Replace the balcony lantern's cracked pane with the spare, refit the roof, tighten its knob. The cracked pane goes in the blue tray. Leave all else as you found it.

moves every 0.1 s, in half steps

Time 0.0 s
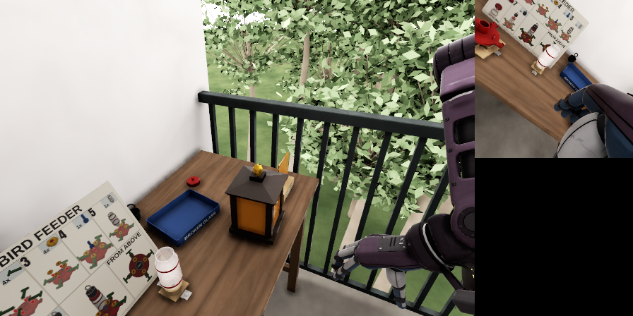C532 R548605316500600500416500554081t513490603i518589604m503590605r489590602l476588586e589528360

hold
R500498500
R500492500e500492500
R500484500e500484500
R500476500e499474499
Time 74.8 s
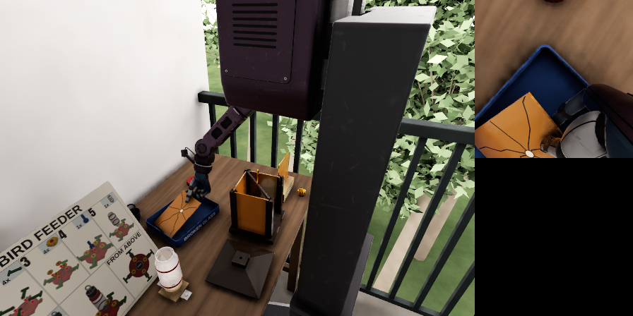C532 R450657433448550430530587540000t512535604i518544605m506543606r491536547l482535543e511564448

R504514504i498484492m498483489
hold
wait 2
Rt497517492i500491496m499491495
Rt501500500i501500500m500499500
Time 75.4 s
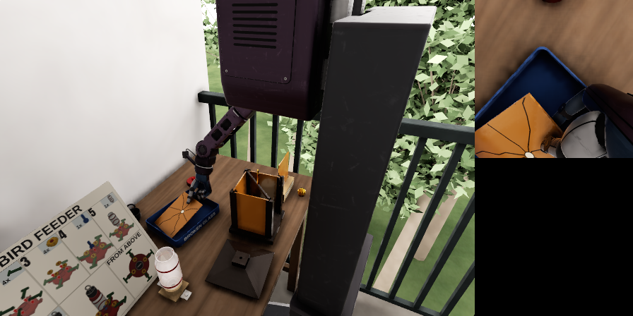C532 R450658433448550431530587540000t512534604i519545605m504544606r491536547l482535543e510565447

Rt500498500i500502500m500502500
Rt500496500i499504500m501504500
Rt499493500i500508500m500510499r500500501l500500501
Rt500492500i500510500m501511499r500497503l500499504
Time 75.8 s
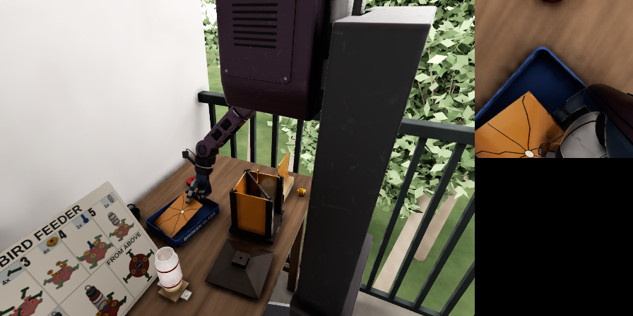C532 R450658433448550431530587540010t512529604i518551605m505551606r491536547l482535543e510565447

Rt500495500i501508500r500498505l500499503
Ri501505500m500502500r500499503l501499505
Rm500498500r500500502
Ri501500500r500501503l501499503
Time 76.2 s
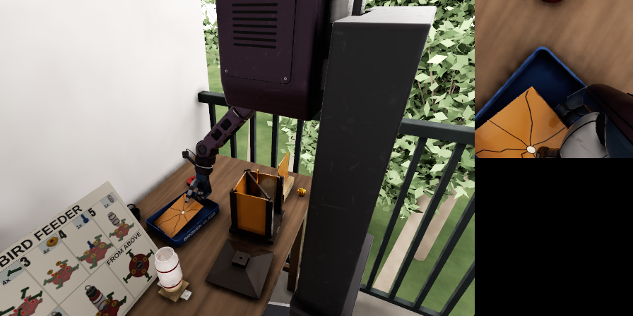C532 R450658433448550431530587540019t512525604i520558605m505556606r492534551l482533548e510565447

R505496506i501497500m500497499l500499502
R514494517i500496500r500500503l500500501
R522490526m500497499l500500501
R526488531
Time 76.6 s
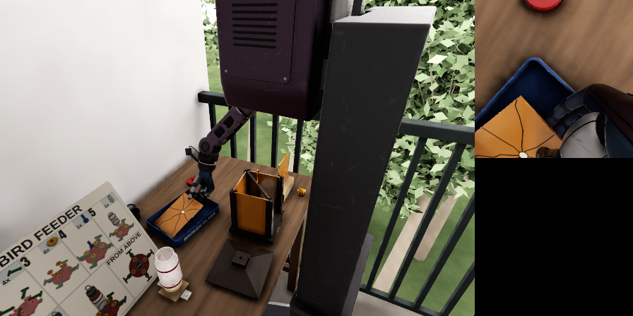C532 R453657437448550431530587540016t512525604i520554605m505554605r492534555l482533550e513564449

R523472530m500498500r500500501e527474541
R522444529e535454561
R518418519m500501500
R517400509m500501500
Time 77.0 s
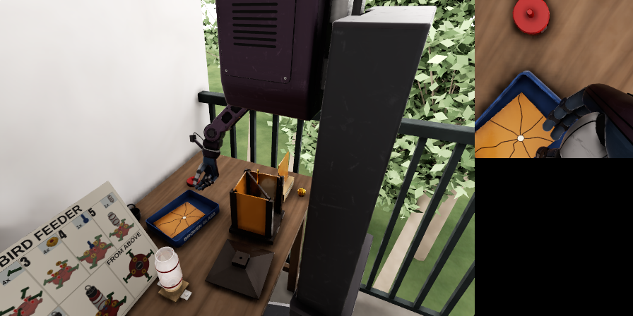C532 R457645442448550431530586540016t512525604i520554605m505553605r492534555l482533550e520556460

R516394499
R514390492
R516390488
R515388486
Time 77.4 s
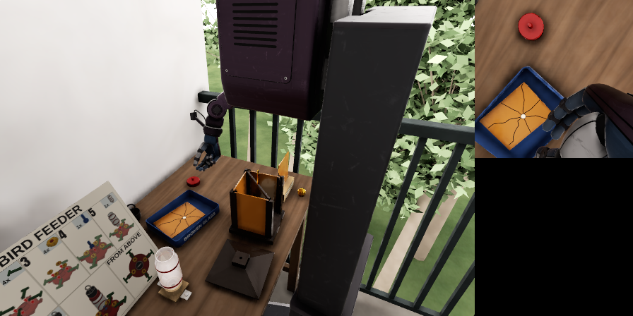C532 R461623442448550431530586540016t512525604i520554605m505553605r492534555l482533550e529543470

R515390486e540438531
R513394488e535442525
R512404489e532448519
R510422490
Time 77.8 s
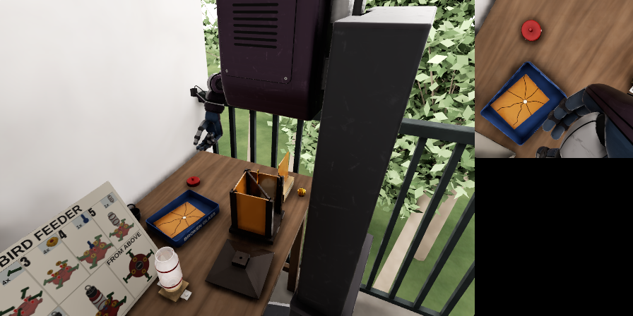C532 R464602440448550431530586540016t512525604i520554605m505553605r492534555l482533550e537531476

R506448492
R502474496
hold
hold
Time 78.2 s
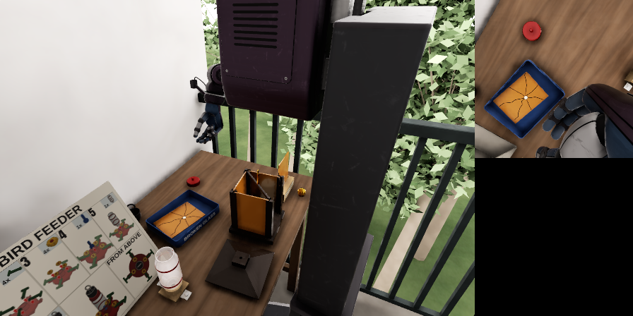C532 R464597439448550431530587540016t512525604i520554605m505553605r492534555l482533550e539528477

hold
B497500500
B489499500
B478499500
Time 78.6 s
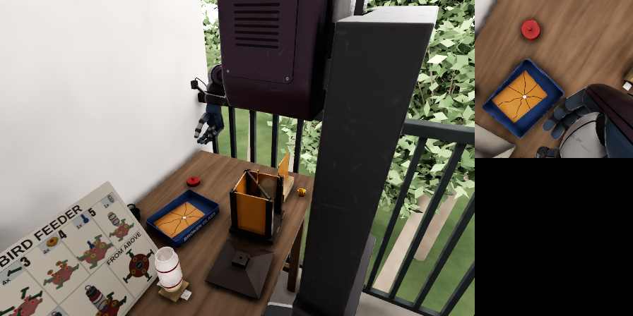C532 R466598438448550431530587540016t512525604i520554605m505553605r492534555l482533550e540528476

B466499500
B454498501
B446497501
B441497500
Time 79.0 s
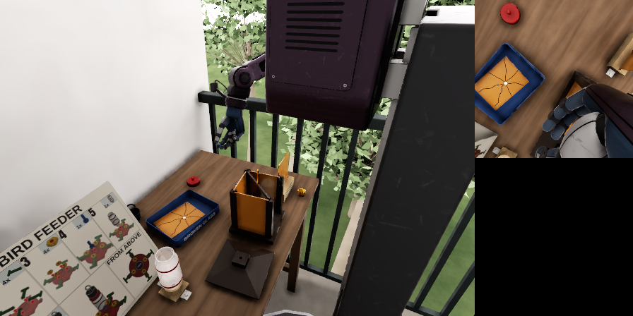C532 R484597428448550431530587540016t512525604i520554605m505553605r492534555l482533550e556528467

B438497500
B436497501
B438497501
B441497500
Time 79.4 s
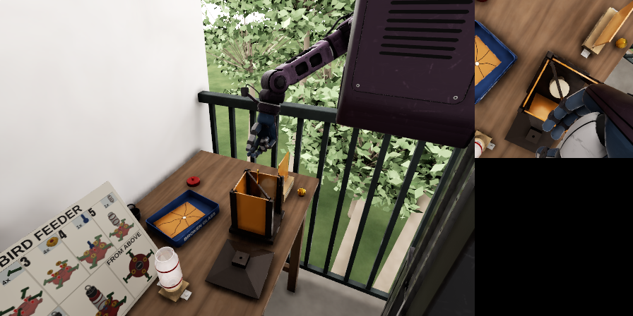C532 R507597415448550430530587540016t512525604i520554605m505553605r492534555l482533550e579528454

B447498500
B455498500
B465498501
B476499501
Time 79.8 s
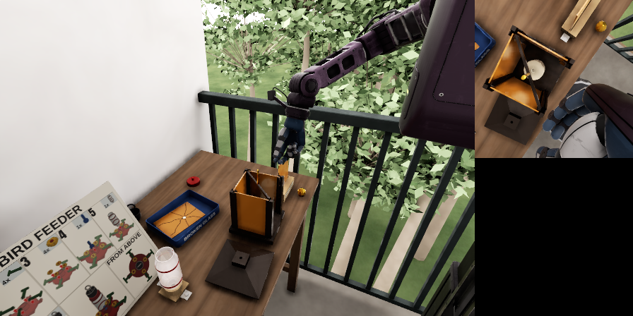C532 R523597405448550431529587540016t512525604i520554605m505553605r492534555l482533550e596528444

B488500500
hold
hold
hold
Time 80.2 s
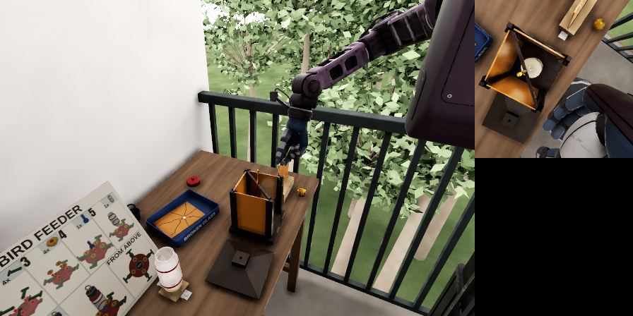C532 R523598405448550430530587540016t512525604i520554605m505553605r492534555l482533550e598528442

hold
hold
hold
hold
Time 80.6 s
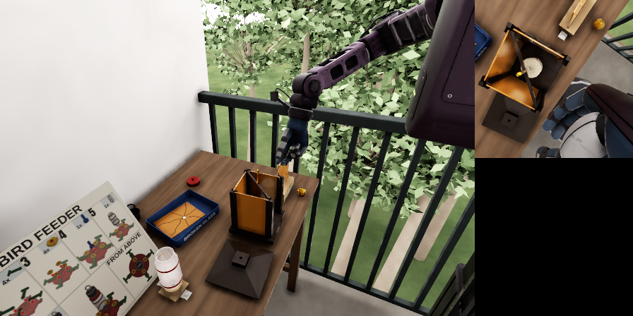C532 R524597405448550430530587540016t512525604i520554605m505553605r492534555l482533550e598528442

hold
R501500516511484503500t500496500i500503500m500504500
R505502534524468505500t500495500i500505500m500506500
R508502553535454508500
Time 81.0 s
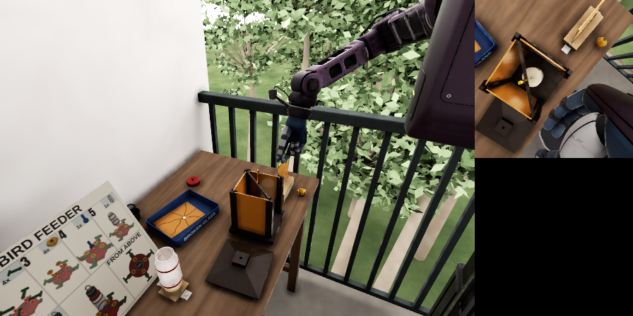C532 R525598410457556429521582553023t512522604i520557605m505557605r492534555l482533550e599527443

R508502558539446510500
R508502561542442510500
R508504561543442511500
R508508564543442511500
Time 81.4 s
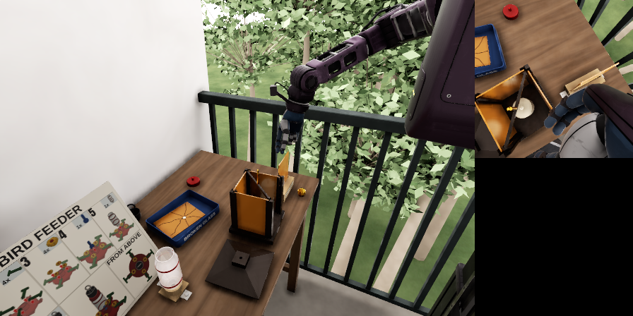C532 R527599423480574436489563577026t512520604i520559605m505559605r492534555l482533550e600524443

R511512564543442511500
R512518565545442510500
R513522567545442510500
R515526568542442510500e511492500
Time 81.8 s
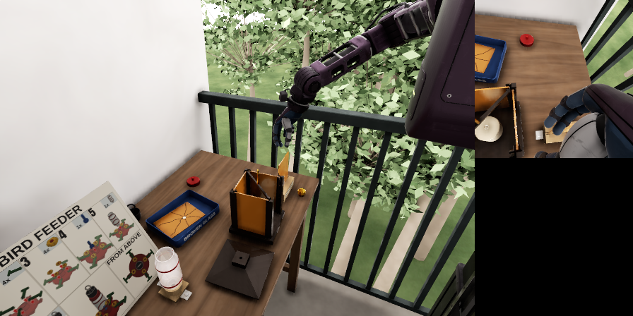C532 R531604437497590457452537580026t512520604i520559605m505559605r492534555l482533550e602523443

R515530571542442510500
R515532571543442511500
R516538570543444511500
R516552567541446511500
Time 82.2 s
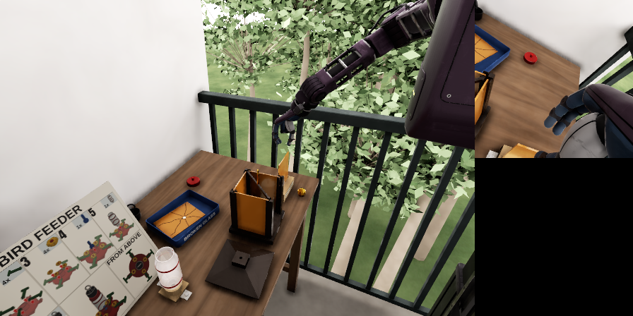C532 R534612453502599485421511561026t512520604i520559605m505559605r492534555l482533550e604523443

R514568558536452510500
R510574537524468505500
R504564516513486502500
R500540503
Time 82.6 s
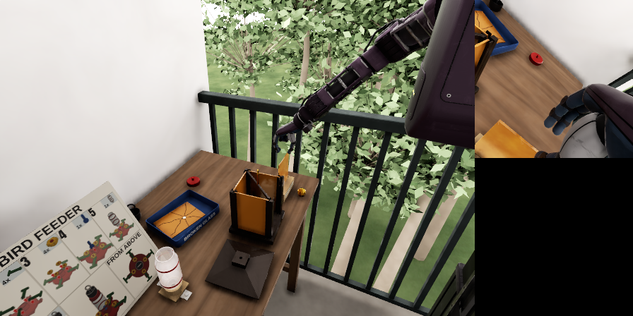C532 R536625461500600500411500545026t512520604i520559605m505559605r492534555l482533550e602532441

hold
hold
hold
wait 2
R499496499
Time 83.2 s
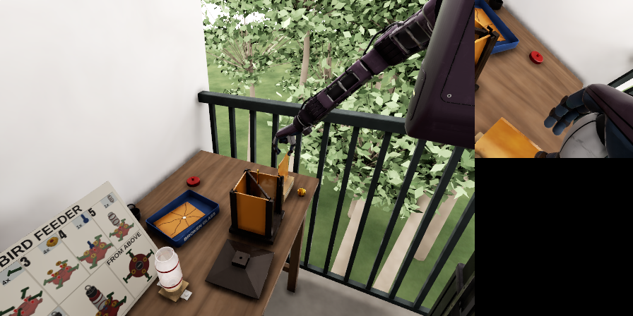C532 R536626461500600500411500545026t512520604i520559605m505559605r492534555l482533550e601534440

hold
R499498499
hold
hold
hold
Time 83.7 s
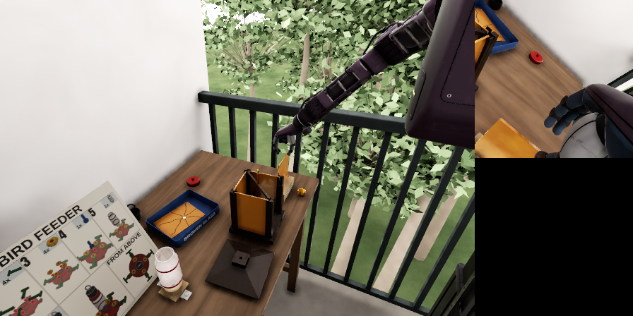C532 R536626461500600500411500545026t512520604i520559605m505559605r492534555l482533550e601534440

R500522500500498500500t500504500i500496500m500496500
R500546500
R500556500500498500500i500496500m500496500
R500548497t500503500i500496500m500496500
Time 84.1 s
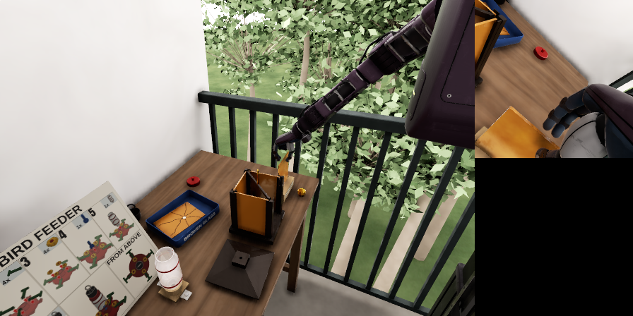C532 R536635461500600500410500544018t512524604i520555605m505555605r492534555l482533550e598539438

R500528497i500496500m500496500
Rt500503500i500496500m500496500
Ri500496500m500496500
Rt500503500i500496500m500496500
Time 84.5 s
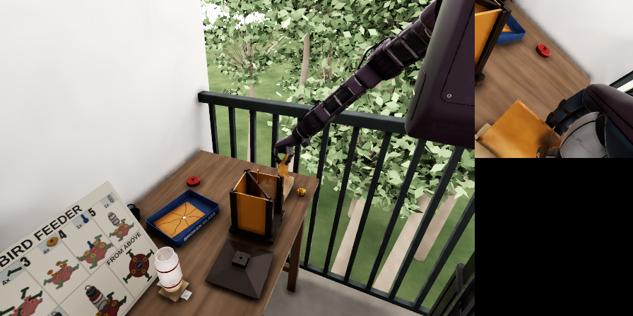C532 R536637461500600500410500544011t512527604i520550605m505550605r492534555l482533550e597542436

Rt500503500i500495500m500495500
Rt500498500i500495500m500495500
Ri500495500m500495500
Ri500495500m500495500
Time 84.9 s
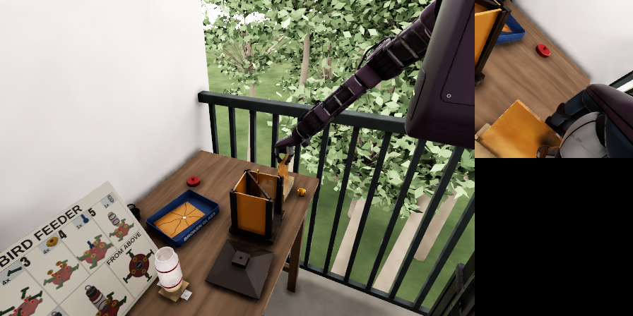C532 R536637461500600500410500544006t512526604i520545605m505545605r492534555l482533550e597542436

Rt501511497i499496498m499496498r500500499l500500499
Rt500504501i500498500m500498500r500499500l501500500
Rt500503501i500499500
Rt501510497i498493497m500494497
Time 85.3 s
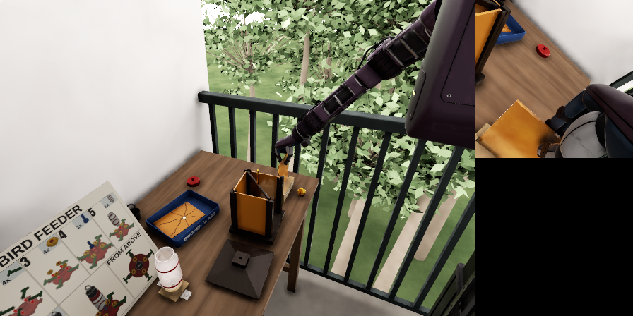C532 R536637461500600500410500544001t512529605i520543606m505543605r492533555l483533550e597542436

Rt504527485i495484491m498485490r500500498l500500498
Rt507540471i493478486m497480484
Rt507539472i494479487m497481486r500500497
R500488497i493479487m497480486l501500498
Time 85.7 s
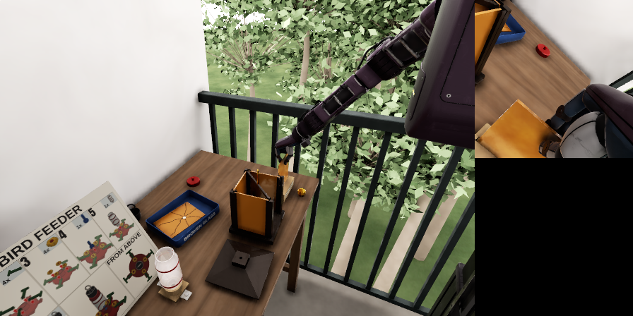C532 R536637461500600500410500544000t513532603i520541605m505541604r492533553l482533548e597542436

R500472497i493478487r500500498
R500446497r500500498l501500498
R499420499
R501400499t507538473r500500498l500500498
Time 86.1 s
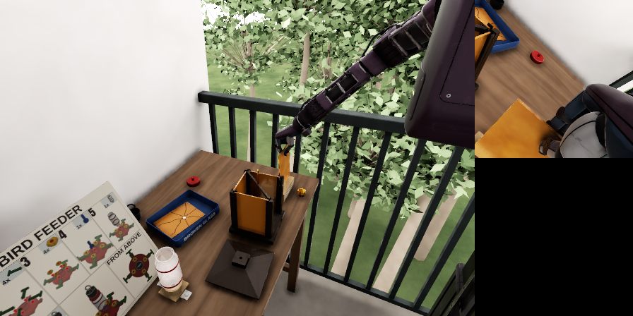C532 R535625462500600500410500544000t513532603i519541605m505540604r492533551l483533546e601535440

R501392499e529414525
R502398496r500500498l500500498
R500416494
R500444494
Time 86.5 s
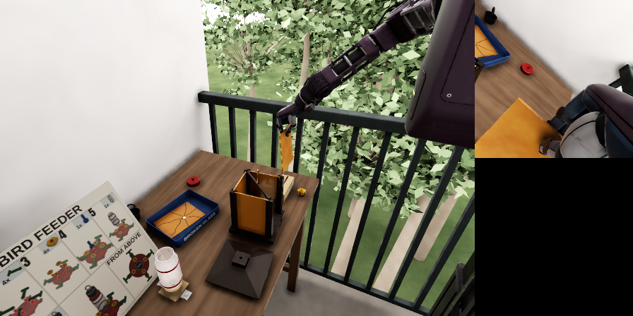C532 R536606461500600500410500544000t513532603i519541605m505540604r492533549l482533544e607520443

R500474497
Rr500501499l500501500
hold
hold
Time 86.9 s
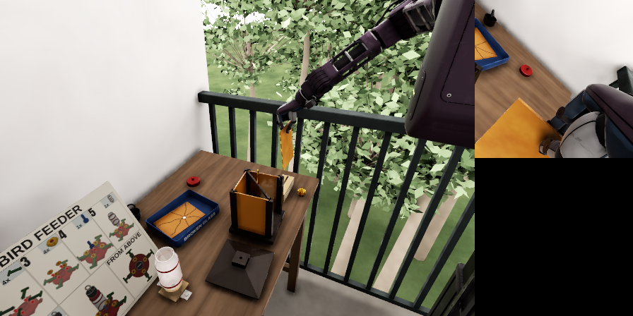C532 R536605461500600500410500544000t513532603i519541605m505541604r492534548l482534544e608518443

hold
hold
Rr499501499l500501499
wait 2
R495484474501498504500
